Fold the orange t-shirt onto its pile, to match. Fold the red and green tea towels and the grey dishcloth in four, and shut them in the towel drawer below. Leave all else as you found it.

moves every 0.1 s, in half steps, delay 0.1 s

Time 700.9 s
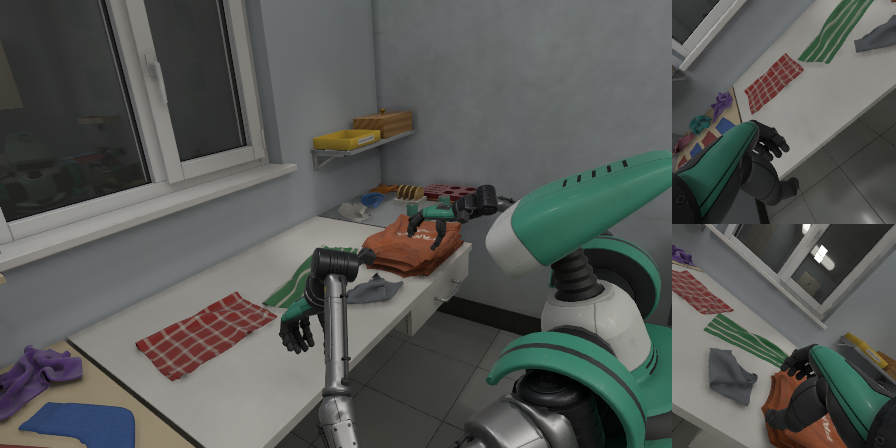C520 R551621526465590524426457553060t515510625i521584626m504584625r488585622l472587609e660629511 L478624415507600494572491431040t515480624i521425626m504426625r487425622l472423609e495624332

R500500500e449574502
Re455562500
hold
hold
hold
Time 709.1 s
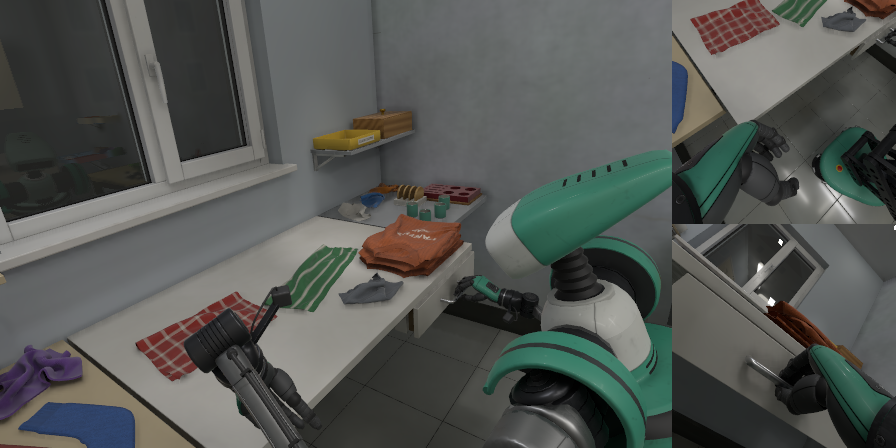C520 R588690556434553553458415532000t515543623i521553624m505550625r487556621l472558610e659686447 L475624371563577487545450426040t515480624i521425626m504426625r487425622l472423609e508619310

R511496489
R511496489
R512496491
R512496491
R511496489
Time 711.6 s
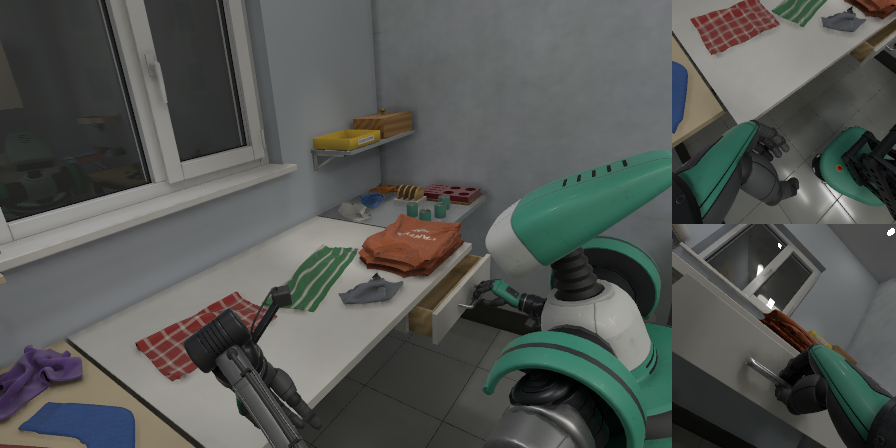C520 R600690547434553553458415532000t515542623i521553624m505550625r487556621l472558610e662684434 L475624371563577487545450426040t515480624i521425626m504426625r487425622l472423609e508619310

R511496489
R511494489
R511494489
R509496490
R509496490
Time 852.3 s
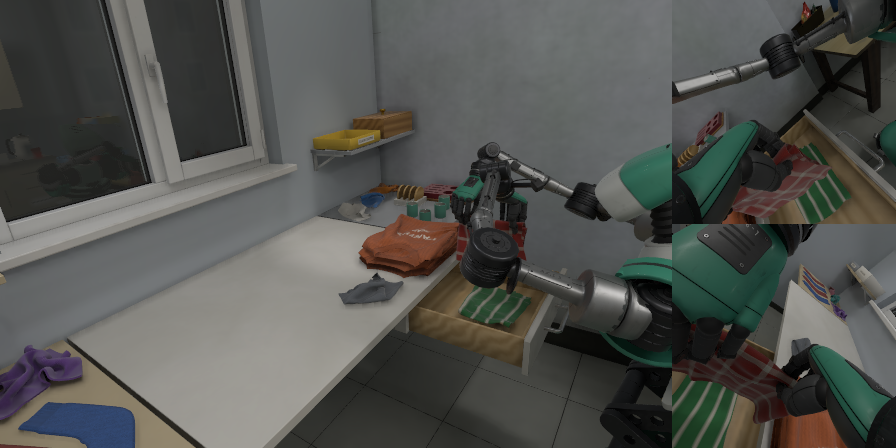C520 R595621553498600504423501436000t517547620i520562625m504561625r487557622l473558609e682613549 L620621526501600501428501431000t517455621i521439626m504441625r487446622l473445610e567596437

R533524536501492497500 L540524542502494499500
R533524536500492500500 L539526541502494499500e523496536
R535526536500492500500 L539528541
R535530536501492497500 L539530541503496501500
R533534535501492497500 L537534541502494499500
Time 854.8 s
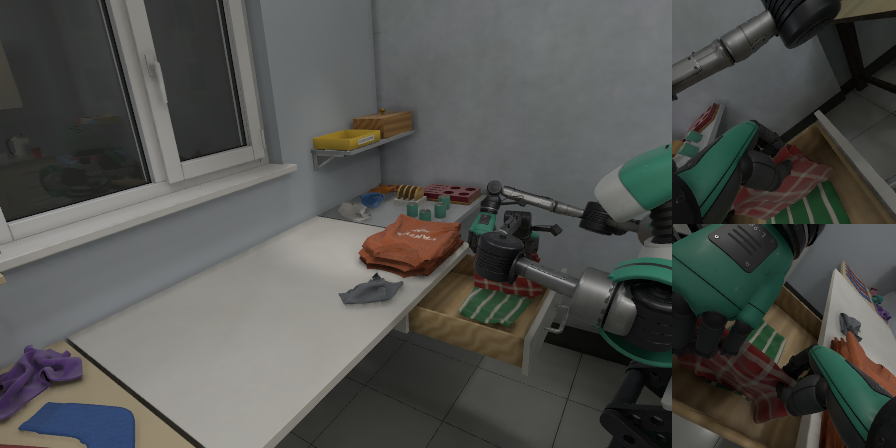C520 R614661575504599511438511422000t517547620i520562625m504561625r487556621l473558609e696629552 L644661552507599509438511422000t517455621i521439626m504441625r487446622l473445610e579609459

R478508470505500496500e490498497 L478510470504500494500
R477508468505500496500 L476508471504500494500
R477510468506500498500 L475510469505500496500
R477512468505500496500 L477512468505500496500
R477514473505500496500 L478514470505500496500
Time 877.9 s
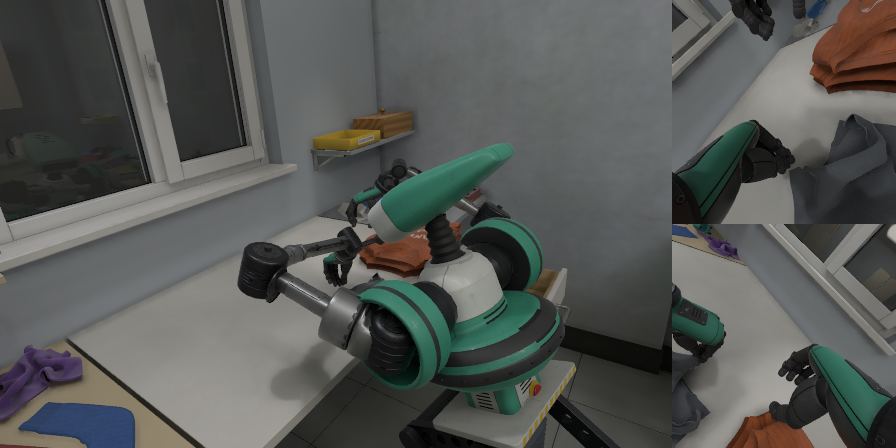C520 R509621571486599503404486523039t515520624i521574626m504575625r488575622l473577609e609622551 L491654535496600509538510408000t514452624i522446627m503454625r487452622l472451609e452593440

L500482494500496500500r500498500
L500488496t501495498i499508497m500498500e506486498
L499494498t500497499i499506498m500497501e504490499
Lt500501500i500504499
Lt500502500m499497502
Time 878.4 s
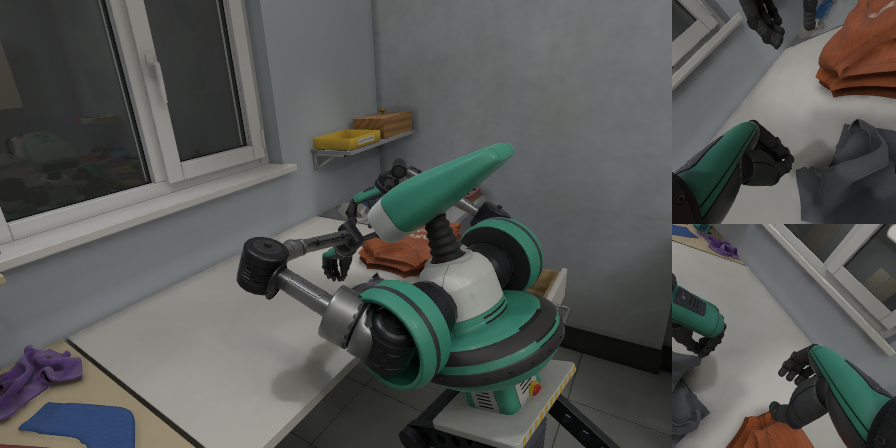C520 R509621571486599503404486523039t515520624i521574626m504575625r488575622l473577609e609622551 L491651534496600509540510409000t515453623i522446627m504453624r487449622l472447609e452591439

hold
Lt499502500m499496502
Li499503499m499496501
hold
Lt500501500i500503499
Lt500500499
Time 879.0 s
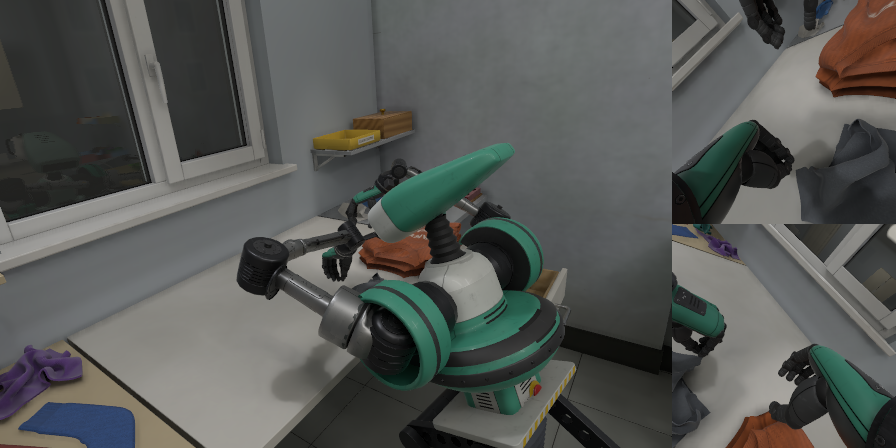C520 R509621571486599503404486523039t515520624i521574626m504575625r488575622l473577609e609622551 L491651534496600509540510409000t514456623i522447626m503450625r487449622l472447609e452591439

L502500499498502501500t500501500i500501500m500498501r500499500l500499500
L502502499497506499500t500504500i500498500m500497500r500497500l500497500
L503504501495512498500t500511501i500491501m499493501r500493500l500493500
L502506499492516497500t501506501i500496500m500496500r500496500l500497500
L503508501490520497500t501508501i500495499m501493500r500493500l500494500
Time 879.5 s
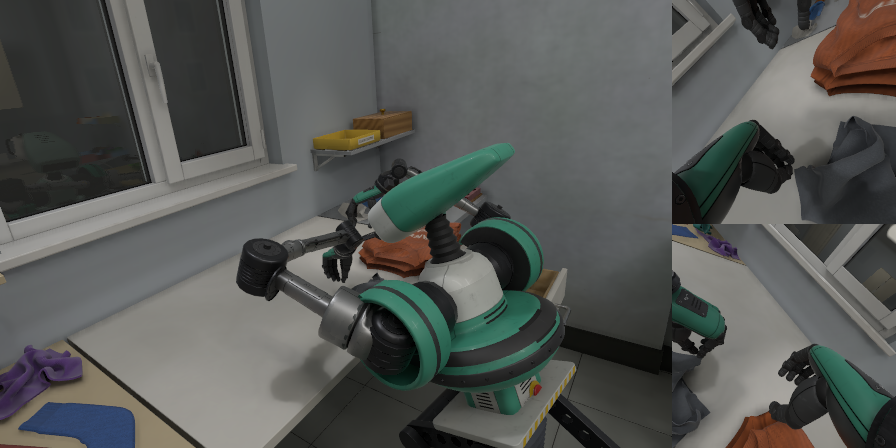C520 R509621571486599503404486523039t515520624i521574626m504575625r488575622l473577609e609622551 L491652534498600505533506406004t514464624i522446627m502444626r487444622l472442609e451592439

L503510501490522497500t501501500i500495499m501498499r500498500l501498500
L503512501490522497500t500506500i500490500m501493500r500493500l500493500
L503514501493520498500t500501500i500495500m500499500r500498500l500498500
L503514501495518498500t500506500i499493500m500494500r500493500l500493500
L502514499496516500500t500502500i499498499m500498500r500498500l500498500
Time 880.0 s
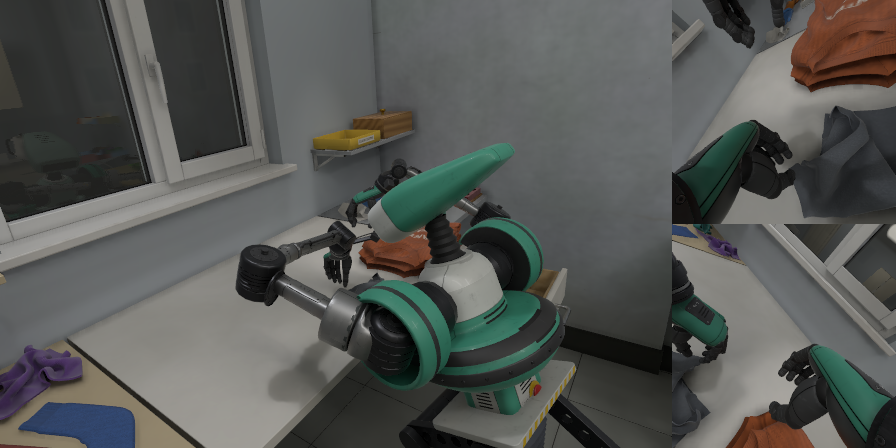C520 R509621571486599503404486523039t515520624i521574626m504575625r488575622l473577609e609622551 L492655534500600498515498401016t514469624i522438626m503438625r487438622l472436610e450596439

L502516499496514500500t501507501i499493500m501493500r500493500l500493500
L503516501497512499500t501508501i500492500m501492500r500492500l500492500
L503512501497510499500
L502508499t500504500
L502504499
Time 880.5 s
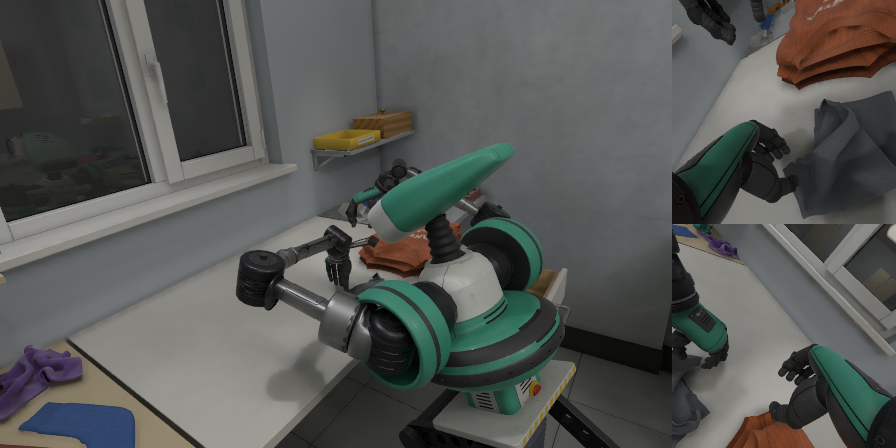C520 R509621571486599503404486523039t515520624i521574626m504575625r488575622l473577609e609622551 L493658534500600495505495400034t515478625i521428626m504428625r487428622l472426610e450598439

hold
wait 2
L499502498
L499506498
L499506498
L500506500
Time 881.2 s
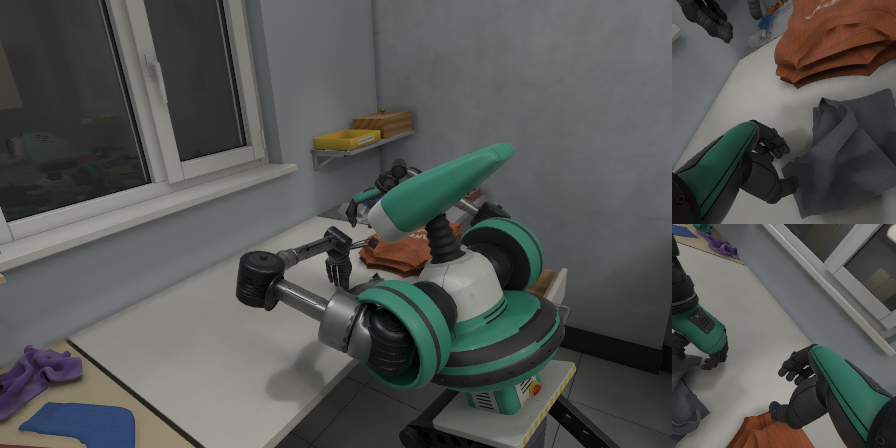C520 R509621571486599503404486523039t515520624i521574626m504575625r488575622l473577609e609622551 L493660534500600495505495400035t515478625i521428626m504428625r487427622l472426610e449599439

L500506500
L502508499
L501506497
L499506498
L500506500
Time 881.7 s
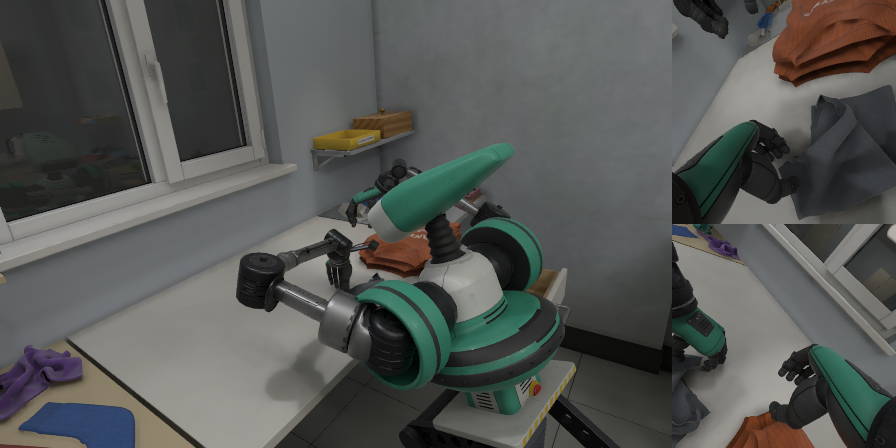C520 R509621571486599503404486523039t515520624i521574626m504575625r488575622l473577609e609622551 L493661534500600495505495400035t515478625i521428626m504428625r487427622l472426610e449600440

L500508500
L500506500
L499506498
L499508498
Li500499500
hold
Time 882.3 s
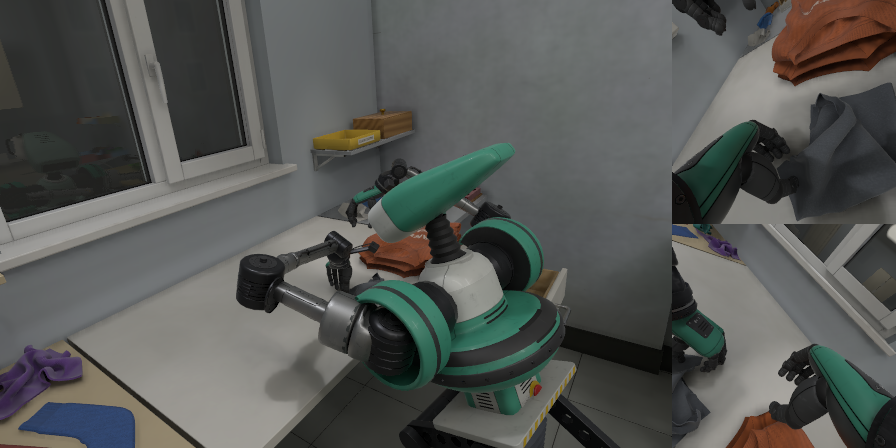C520 R509621571486599503404486523039t515520624i521574626m504575625r488575622l473577609e609622551 L493662534500600496505496400035t515478625i521429625m504428625r487427622l472426610e449600440

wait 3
L504506499
L507506497i500498500
L510506498
L510506498498502501500
L508506499
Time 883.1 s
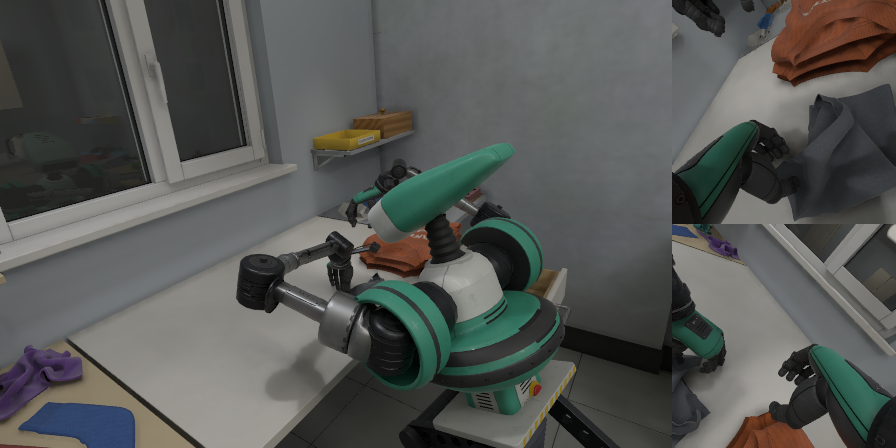C520 R509621571486599503404486523039t515520624i521574626m504575625r488575622l473577609e609622551 L494663534500600496505496400035t515478625i521428625m504428625r487427622l472426610e449600440

L506506498500502500500
L504506499502500499500i501498501m500499500
Lt500498500i501500501m500501500r500502500l500501500
L501506497500500500500t500496499r500505500l500505500
Lt501490498i500502499m500503499r500505500
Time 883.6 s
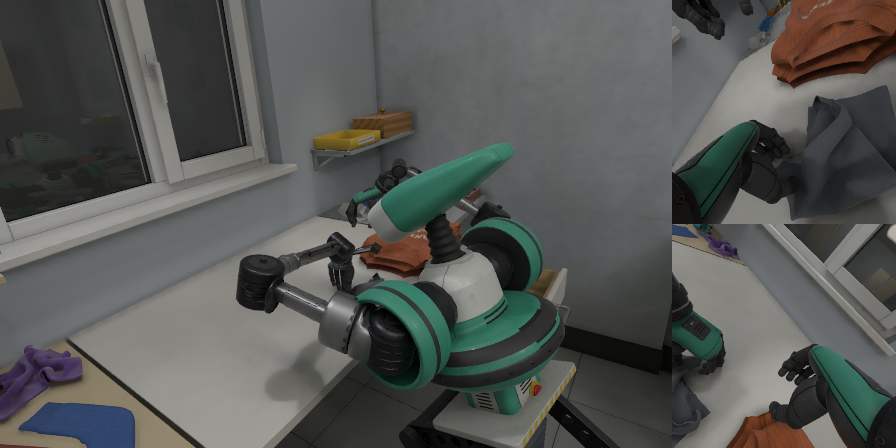C520 R509621570486599503404486523039t515520624i521574626m504575625r488575622l473577609e609622551 L494663534500600498505498400033t515477624i521429625m504429625r487429622l472427610e449601440

Lt501483496i500507498m500505499r500504500l500504500
L502508499t501484496i500508498
Lt502482494i500511498m500506499r500502500l500502500
L501504497500500500500t502483493i499511497m500506498r500503500l500503500
L501504497t501487495i499510498m500506499r500503500l500504500
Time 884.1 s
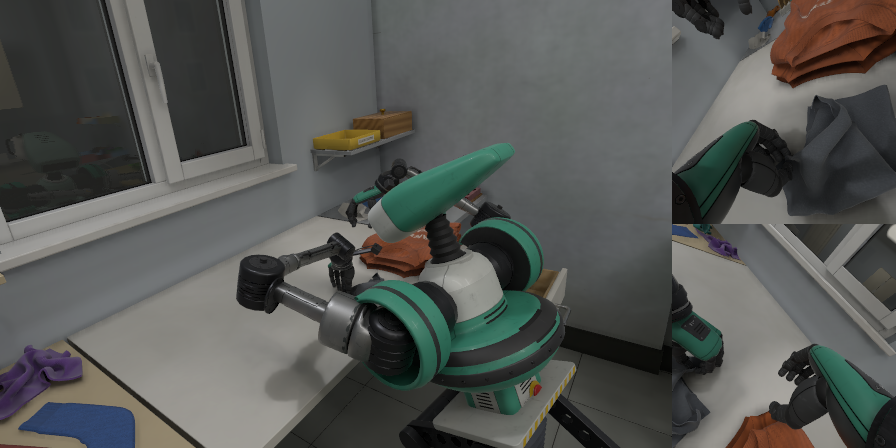C520 R509621571486599503404486523039t515520624i521574626m504575625r488575622l473577609e609622551 L494663534500600498505498400000t517453618i521440622m504436623r487434622l472432610e449601440

L499504498m500505499r500504500l500504500
Lt501492497i500508499m500504500
L499506498t501491497i500509498m500504500r500504500l501503500
Lt501490496m500503500l501503500
Lt501489496i500510497m500503500r500503500l500504500
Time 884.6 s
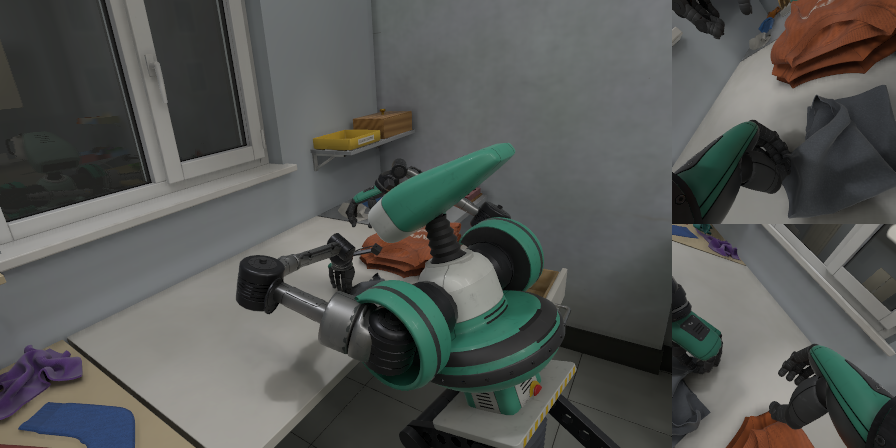C520 R509621570486599503404486523039t515520624i521574626m504575625r488575622l473577609e609622551 L494663534500600499505499400000t517451618i521440624m504443623r487440622l473437610e449601439

L500508500501500502500t501489495i500511496m500503499r500503500
Li499512496l500503500
L501506497t502489494i499512496m500503499r500503500
Lt502489495
hold
Lt502488494i499513496l500501500
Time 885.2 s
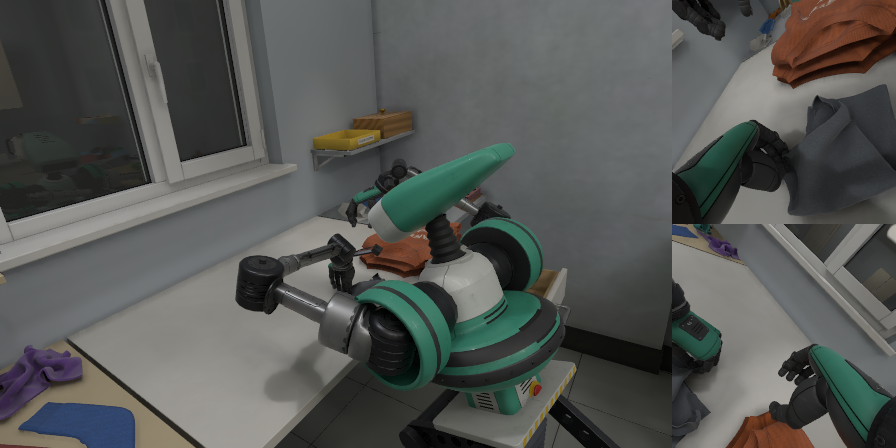C520 R509621571486599503404486523039t515520624i521574626m504575625r488575622l473577609e609622551 L494663534499600500505500400000t516450619i521441624m504446622r487444622l473442610e449601439

Lm500502500
Lr500501500
Lt503487494i499514496l500501500
Li499514495m500502499
Lt503486493m500503499r500501500l500502500
Lt503485493i500515495r500502500
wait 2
Lt502485492m501503499r500501500l500501500
Li498515494
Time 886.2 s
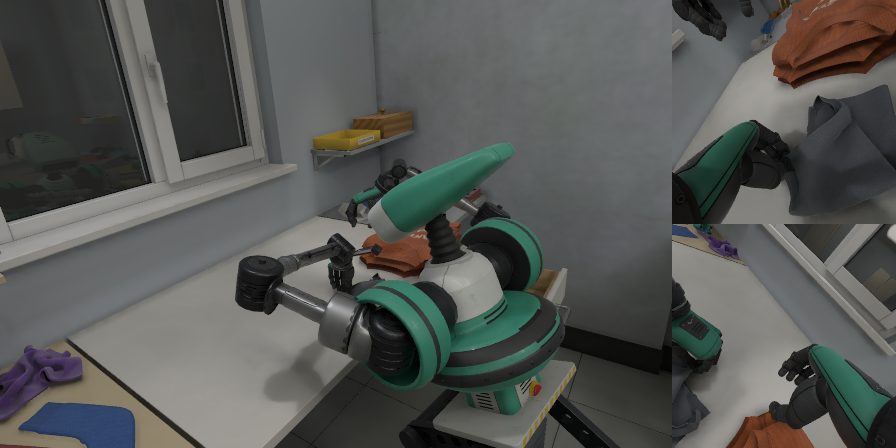C520 R509621570486599503404486523039t515520624i521574626m504575625r488575622l473577609e609622551 L494663534499600500505500400000t516450620i522442625m504448622r487447622l472445610e449601439

Lt502484492
Lm500503499l500501500
Li499516494
Lr500501500
L502500499
L502492499m500503499l500501500
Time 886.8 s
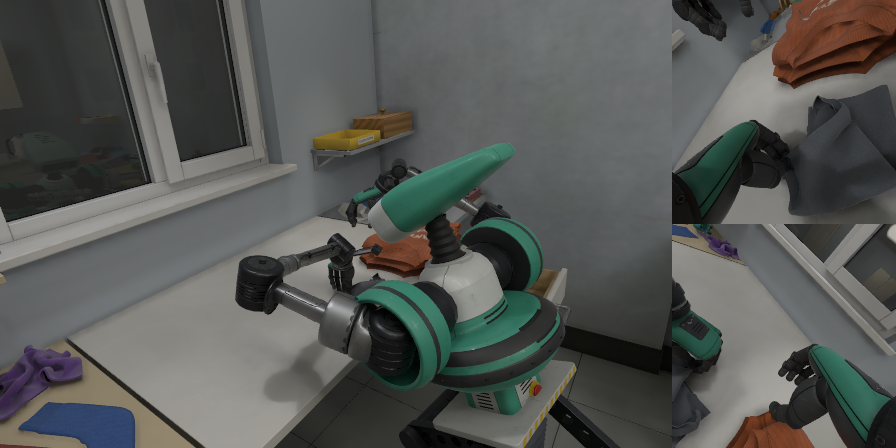C520 R509621570486599503404486523039t515520624i521574626m504575625r488575622l473577609e609622551 L494663534499600500505500400000t516449620i522442625m505449623r487448622l472446610e449601439

R502500499498500501500 L502476499
R501498497496500501500 L499460498
R501498497494500502500 L499452496502498499500t502484492i497516494r500501500
R499498498493498503500 L497446493504494499500
R499500498491498504500 L494446490504490499500
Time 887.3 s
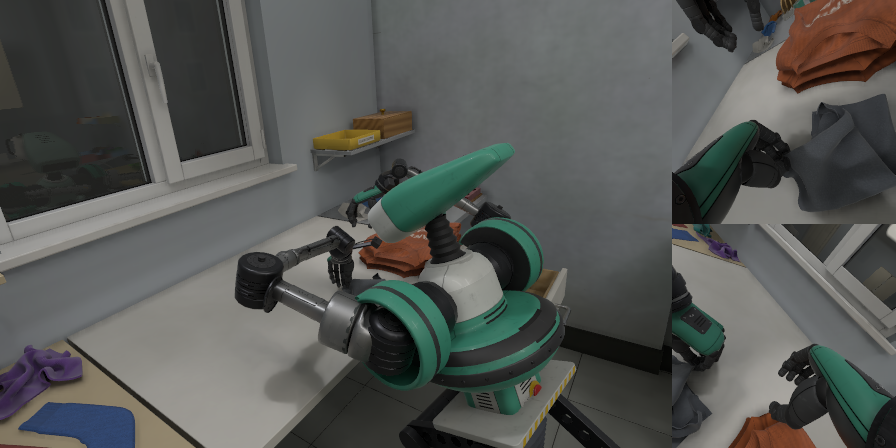C520 R509621570485599500404486523039t515520624i521574626m504575625r488575622l473577609e610622551 L494655534500600500506500400000t515449620i522442626m504450623r487449622l472447610e449597437

R501500497489498504500 L492446486504488500500t503484491i499517493e501468480
R501500497489500504500 L492446484504488500500t503483491m500503499l500501500
R501500497487500505500 L489446483504488500500
R499500496487500505500 L487448483504488500500
R498500494489498504500 L485448484504490500500
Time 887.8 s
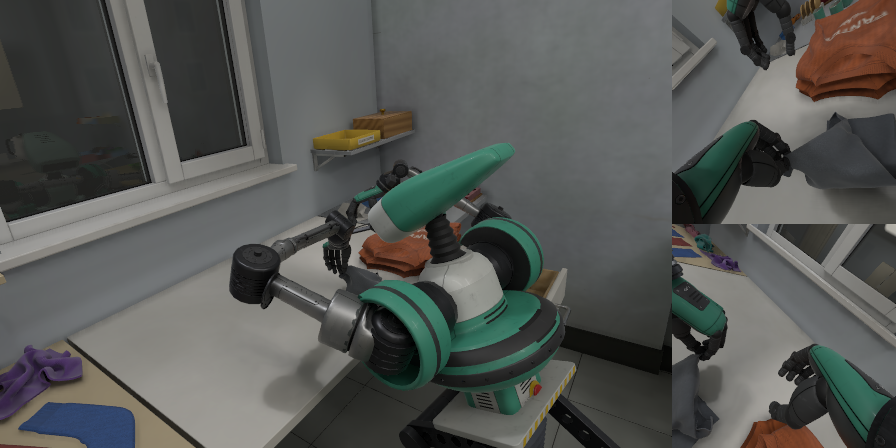C520 R509621569481598489404484523039t515520624i521574626m504575625r488575622l473577609e610623551 L492641530499600504517505402000t516448620i523442626m504450623r487450622l472448610e448591431

R496500491489498504500 L485450482504490500500i497517493
R498502488487500505500 L485450482504490500500
R497502486487500505500 L482452481503488501500e501478474
R495500487487500505500 L479450480503488501500e503476475
R494502485487500505500 L479452478503490503500
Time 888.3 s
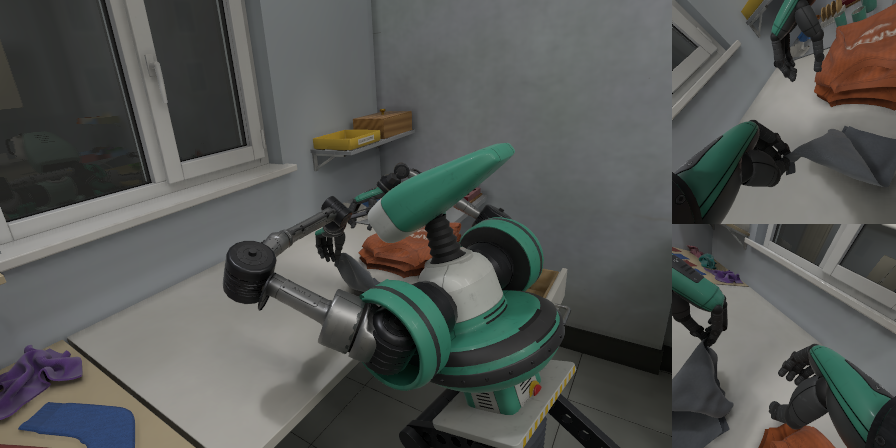C520 R508621566478595479405483524039t515520624i521574626m504575625r488575622l473577609e611625551 L487628526498600508526508404000t515448620i522442626m504450623r487450622l472448610e448586425

R494500483487502505500 L479450478505490502500
R495502481485502506500 L479454478504490500500
R495500482485500506500 L478452481504490500500
R495502482487500505500 L478452481503490501500
R494502483488502507500 L479452480503490503500
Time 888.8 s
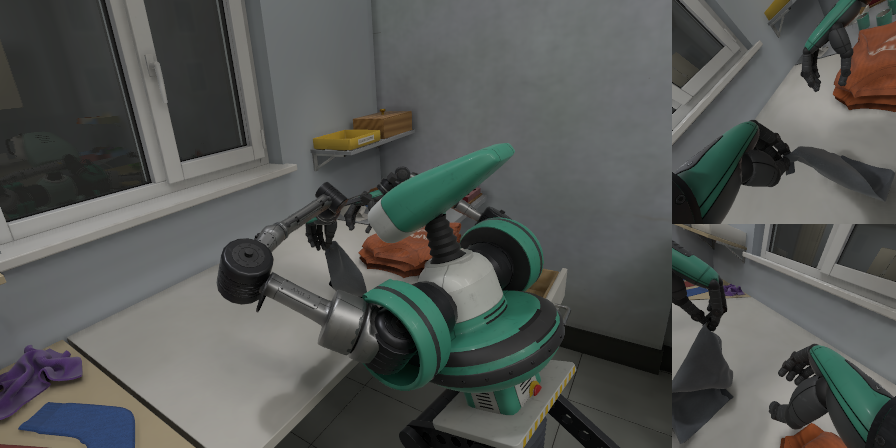C520 R506622562473591467405482527039t515520624i521574626m504575625r488575622l473577609e612627550 L482616520496599512534513407000t515448620i522442626m504450623r487450622l472448610e448583418

R493502481486500508500 L479450480505490502500e506482476
R494502479486500508500 L479452480505490502500e506482476
R493502477486500508500 L479452480503490503500e505486479
R491502478486500508500 L479452480503492503500e503490480
R491502478486500508500 L478452481505492502500e502492478
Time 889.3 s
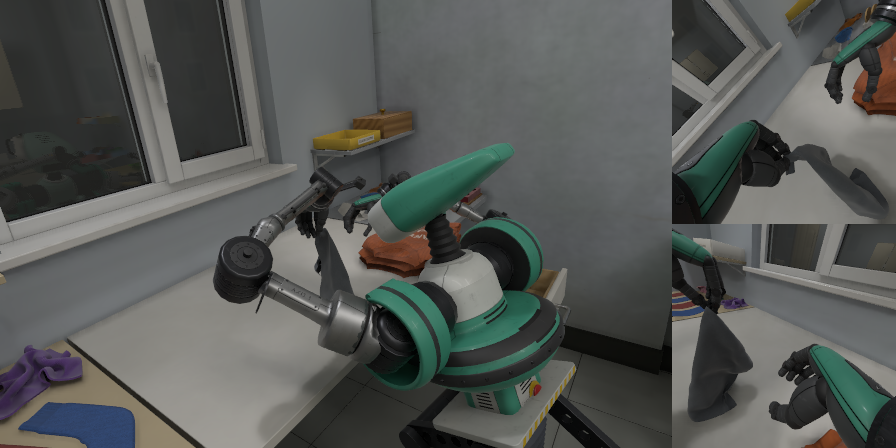C520 R504622556467584457407479530039t515520624i521574626m504575625r488575622l473577609e614629549 L476603515492599515542517411000t515448620i522442626m504450623r487450622l472448610e449580413

R491502476486500508500 L478452481505492502500e505488479
R490502474486500508500 L479452480503490503500e504490483
R490502474486500508500 L481452479503490503500e501498491
R490504474486500508500 L479452480505492502500e496506495
R487504473488500507500 L480452482505492502500
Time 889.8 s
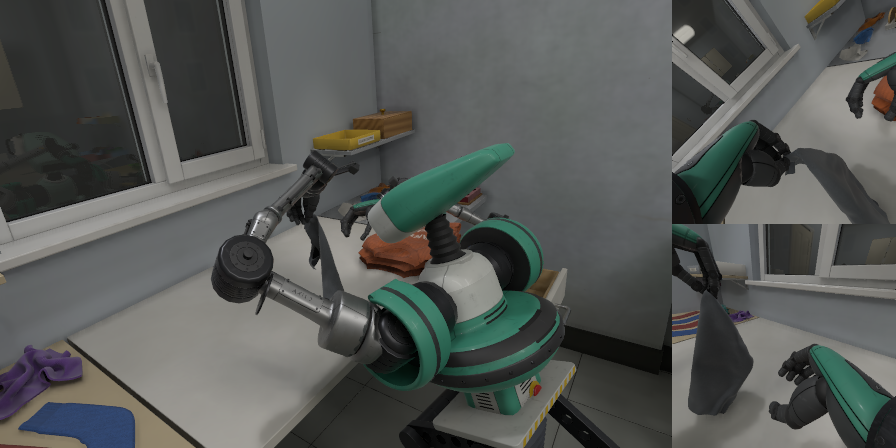C520 R502622549462576447408477533039t515520624i521574626m504575625r488575622l473577609e616631549 L471591510489598519548521415000t515448620i522442626m504450623r487450622l472448610e449579409

R487502471488502507500 L480450482505492502500
R488502468488502507500 L485450482504492505500
R485504467490502506500 L485450482504492505500
R483506466490500506500 L485450484504492505500e501498504
R483506468491500505500 L483454485505492502500e500500506
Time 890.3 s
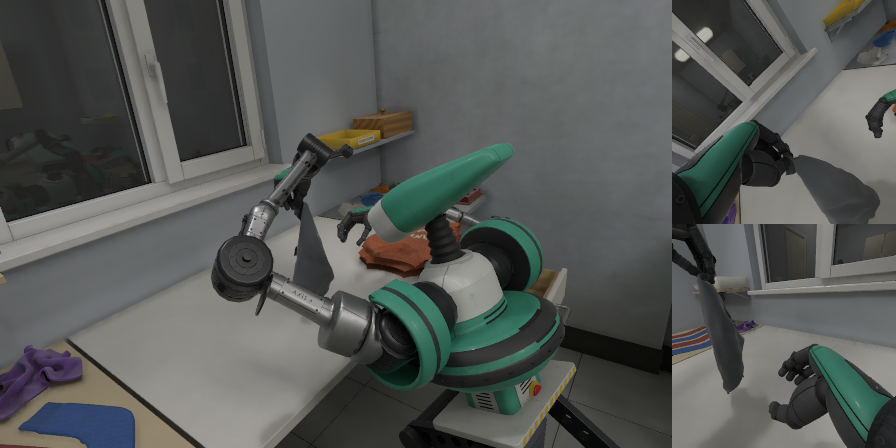C520 R498623541457567440410475536039t515520624i521574626m504575625r488575622l473577609e616633548 L466578506485596522553527420000t515448620i522442626m504450623r487450622l472448610e450577408

R485504472491502505500 L487462488505494502500
R489502476 L490470491503496503500
R494502483496502501500 L495478493
R497500493498500501500 L499488496501498502500
R499500498498500501500 L499496498r500501500
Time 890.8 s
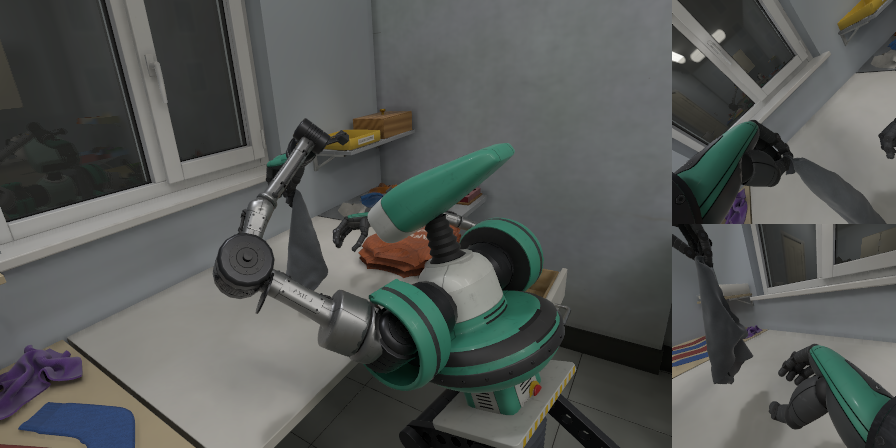C520 R495624535455563437411474538039t515520624i521574626m504575625r488575622l473577609e616635548 L463570504482595524556530423000t515448620i522442626m504450623r487450622l472448610e451576408

R500500500
hold
hold
hold
hold
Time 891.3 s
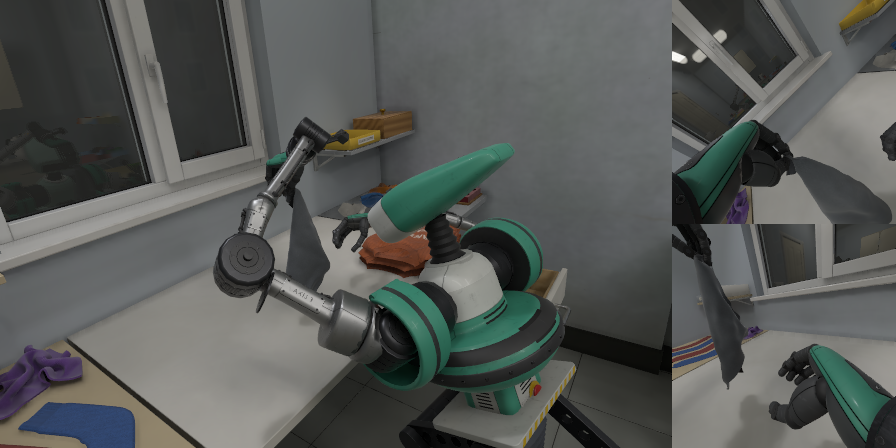C520 R494624535454562436411474538039t515520624i521574626m504575625r488575622l473577609e616635548 L463570504482595524556530423000t515448620i522442626m504450623r487450622l472448610e451576408

hold
hold
hold
hold
hold
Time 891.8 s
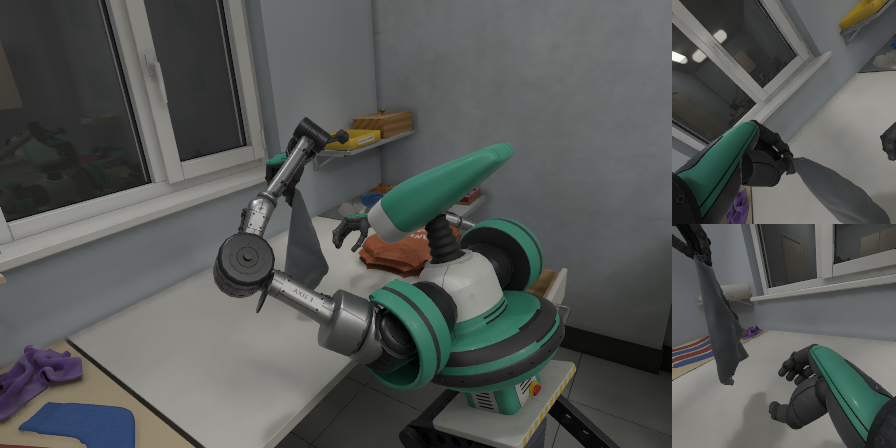C520 R494624535454562436411474538039t515520624i521574626m504575625r488575622l473577609e616635548 L463570504482595524556530423000t515448620i522442626m504450623r487450622l472448610e451576408

hold
hold
hold
hold
hold
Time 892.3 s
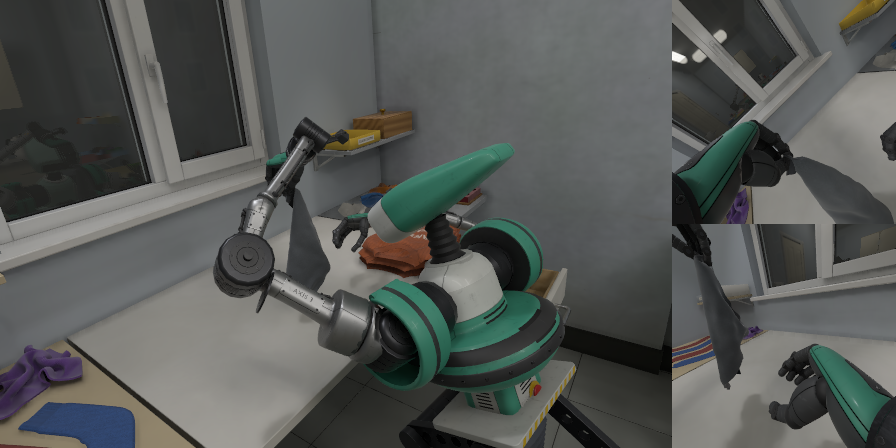C520 R494624535454562436411474538039t515520624i521574626m504575625r488575622l473577609e616635548 L463570504482595524556530423000t515448620i522442626m504450623r487450622l472448610e451576408

hold
hold
hold
hold
hold
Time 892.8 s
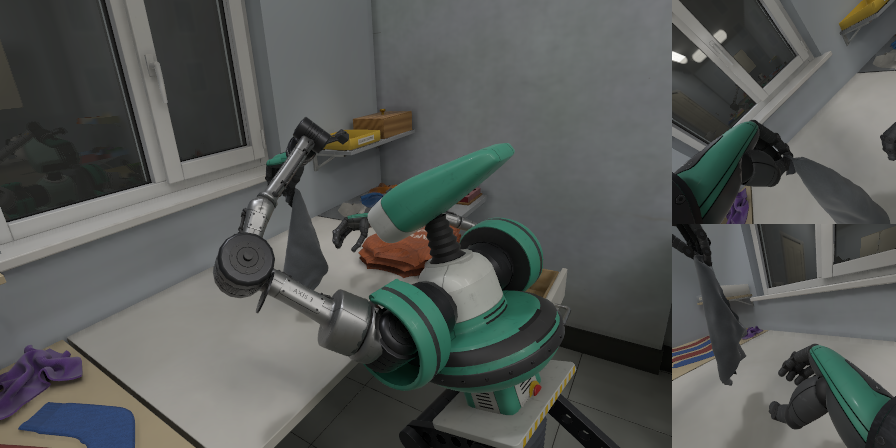C520 R494624535454562436411474538039t515520624i521574626m504575625r488575622l473577609e616635548 L463570504482595524556530423000t515448620i522442626m504450623r487450622l472448610e451576408

hold
hold
hold
hold
hold
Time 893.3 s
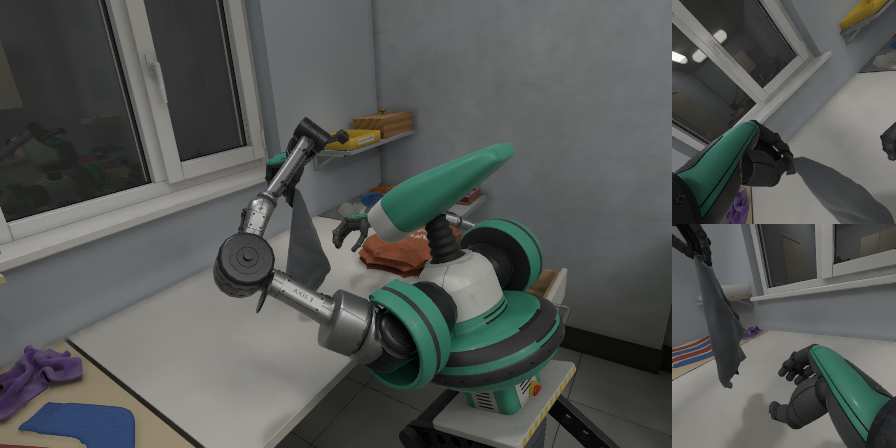C520 R494624535454562436411474538039t515520624i521574626m504575625r488575622l473577609e616635548 L463570504482595524556530423000t515448620i522442626m504450623r487450622l472448610e451576408

hold
hold
hold
hold
hold
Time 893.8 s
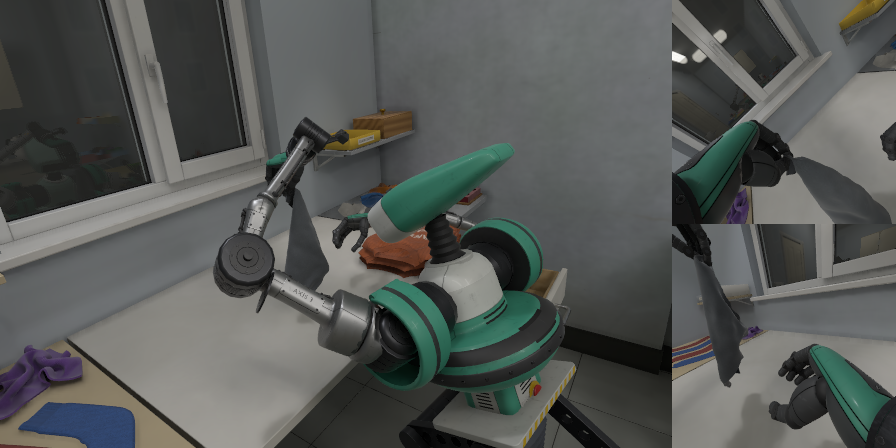C520 R494624535454562436411474538039t515520624i521574626m504575625r488575622l473577609e616635548 L463570504482595524556530423000t515448620i522442626m504450623r487450622l472448610e451576408

hold
hold
hold
hold
hold
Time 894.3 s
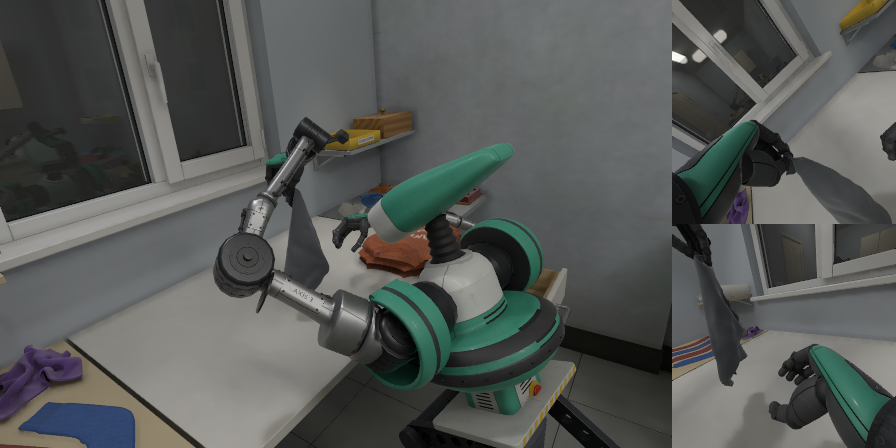C520 R494624535454562436411474538039t515520624i521574626m504575625r488575622l473577609e616635548 L463570504482595524556530423000t515448620i522442626m504450623r487450622l472448610e451576408

hold
hold
hold
hold
hold
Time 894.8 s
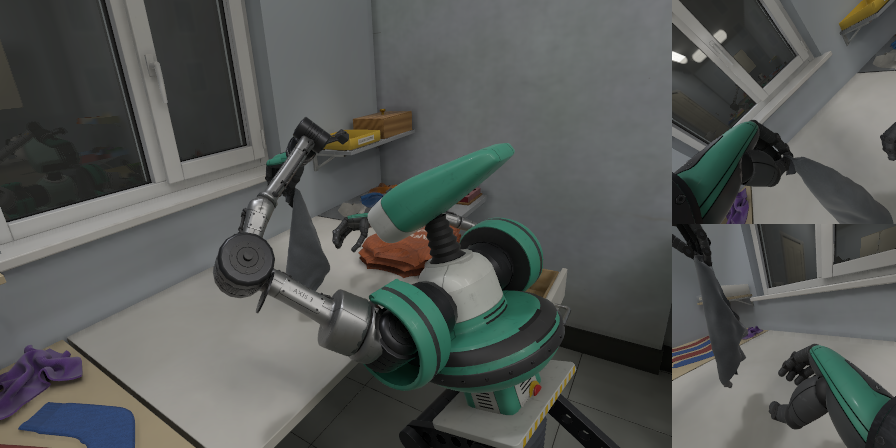C520 R494624535454562436411474538039t515520624i521574626m504575625r488575622l473577609e616635548 L463570504482595524556530423000t515448620i522442626m504450623r487450622l472448610e451576408

hold
hold
hold
hold
hold
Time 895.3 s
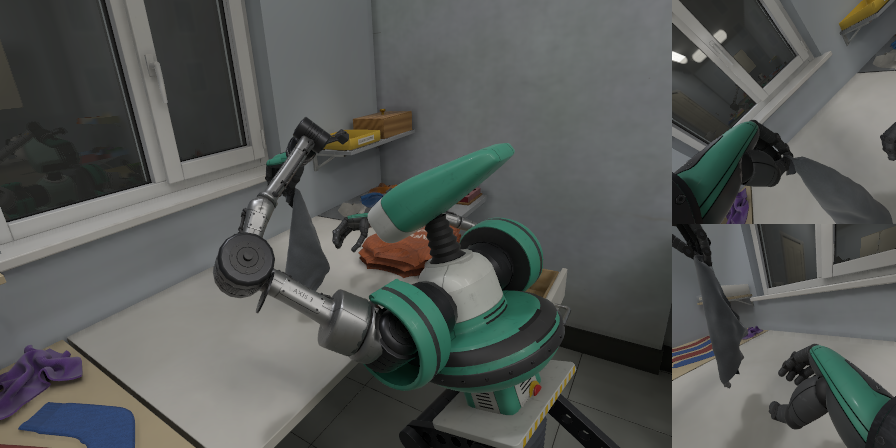C520 R494624535454562436411474538039t515520624i521574626m504575625r488575622l473577609e616635548 L463570504482595524556530423000t515448620i522442626m504450623r487450622l472448610e451576408

hold
hold
hold
hold
hold
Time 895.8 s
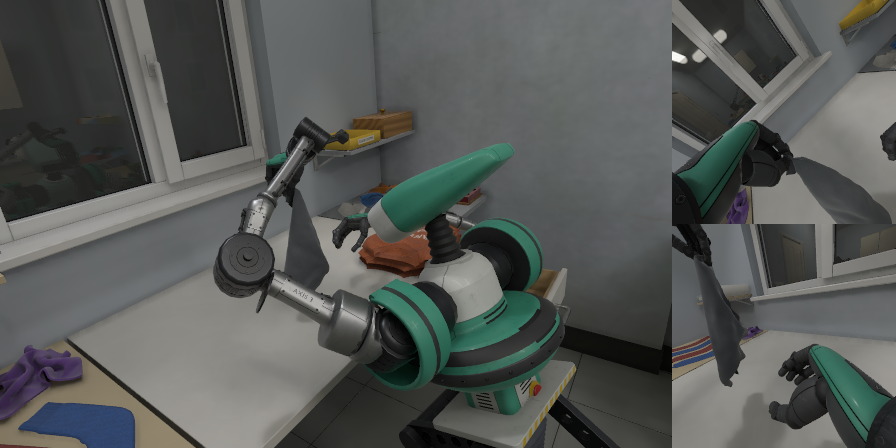C520 R494624535454562436411474538039t515520624i521574626m504575625r488575622l473577609e616635548 L463570504482595524556530423000t515448620i522442626m504450623r487450622l472448610e451576408

hold
hold
hold
L500498500500504500500
L500498500500510500500
L499498498502518499500
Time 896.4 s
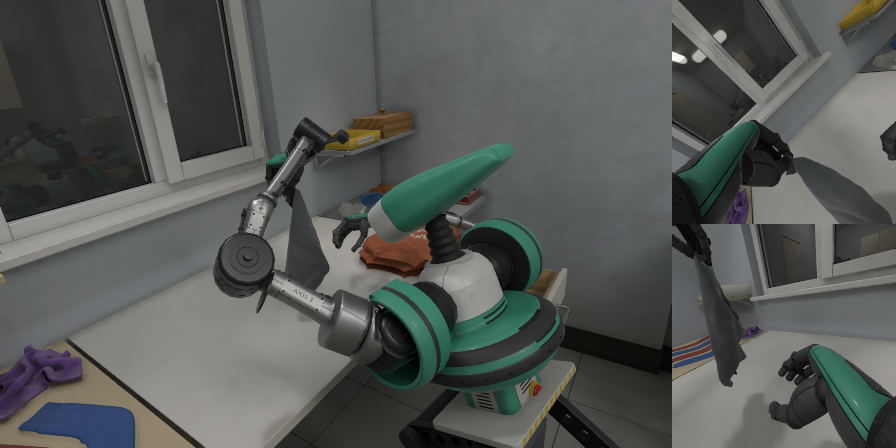C520 R495624535454562436411474538039t515520624i521574626m504575625r488575622l473577609e616635548 L463570504482595524555530422000t515448620i522442626m504450623r487450622l472448610e451576408

L499500498502524499500
L499500498500530500500
L497500499499532498500
L497500499499534498500
L497500499500534500500
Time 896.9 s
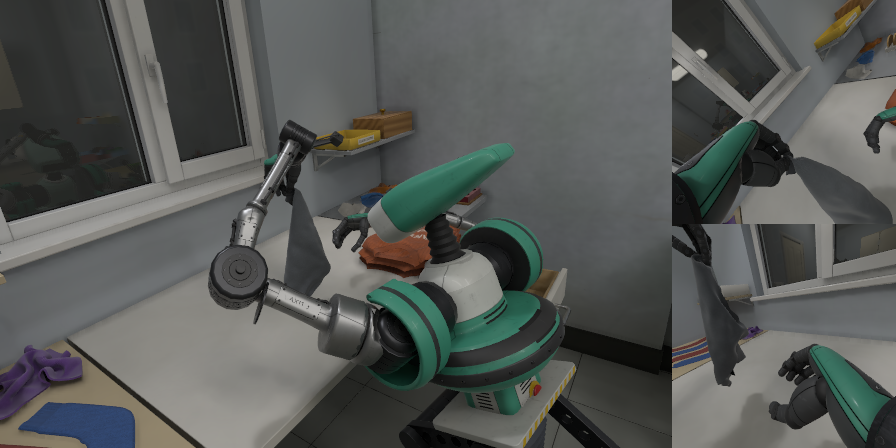C520 R495624535454562436411474538039t515520624i521574626m504575625r488575622l473577609e616635548 L463570504489595528535530411000t515448620i522442625m504450623r487450622l472448610e447582405

L499498498500534500500
L500498500500534500500e492516497
Re503492501 L498500501502534499500
L497500499502532499500
L497500499500532500500
